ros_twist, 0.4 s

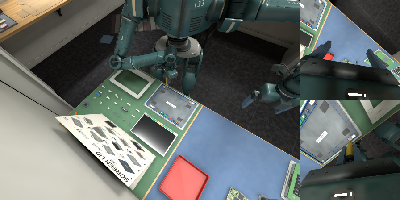R 239 -21 100, 0 0 -100, -77 -63 0, 19. L 436 368 292, 0 0 -100, 0 100 0, 110. Base. Camera 755 20 802, -45 -15 -88, -23 97 -4

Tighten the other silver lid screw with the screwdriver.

right_twist: {linear: {x: 0.000, y: 0.000, z: 0.015}, angular: {x: 0.00, y: -0.01, z: 0.07}}
right_gripper: {position: 0.000}
left_twist: {linear: {x: 0.000, y: 0.000, z: 0.000}, angular: {x: 0.00, y: 0.00, z: 0.00}}
left_gripper: {position: 0.110}
cmd_vel: {linear: {x: 0.000, y: 0.000}, angular: {z: 0.000}}
